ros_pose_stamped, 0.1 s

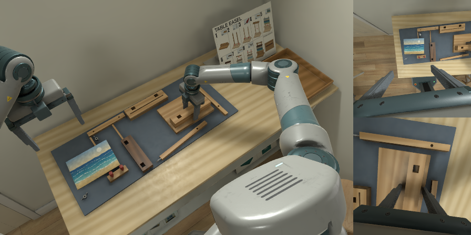R 620 -366 45, 0 0 -100, -100 6 0, 70. L 608 171 437, 0 0 -100, 0 -100 0, 128. Base. Camera 97 144 1061, 44 -36 -82, -63 -77 -1
right_pose: {position: {x: 0.6205, y: -0.3662, z: 0.0454}, orientation: {x: 0.687, y: -0.727, z: 0.000, w: 0.001}}
right_gripper: {position: 0.0703}
left_pose: {position: {x: 0.6077, y: 0.1705, z: 0.4375}, orientation: {x: -1.000, y: 0.000, z: 0.001, w: 0.001}}
left_gripper: {position: 0.1280}
base: {forward: 0.0000, left: 0.0000, turn_left: 0.000}

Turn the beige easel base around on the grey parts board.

right_pose: {position: {x: 0.6205, y: -0.3662, z: 0.0454}, orientation: {x: 0.687, y: -0.727, z: -0.002, w: -0.003}}
right_gripper: {position: 0.0303}
left_pose: {position: {x: 0.6077, y: 0.1706, z: 0.4374}, orientation: {x: -1.000, y: 0.000, z: 0.001, w: 0.000}}
